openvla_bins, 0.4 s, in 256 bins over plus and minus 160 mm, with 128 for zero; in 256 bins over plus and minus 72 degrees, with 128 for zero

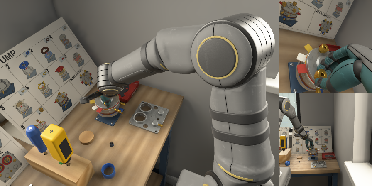R -110 34 739, 3 73 68, -28 -65 71, 9, tips 12 30 104, 21 52 105, 4 50 106. Base. Camera 638, -3 -72 -69

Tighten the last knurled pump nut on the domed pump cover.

127 128 127 130 183 181 0 128 128 128 127 127 127 128 128 128 128 128 128
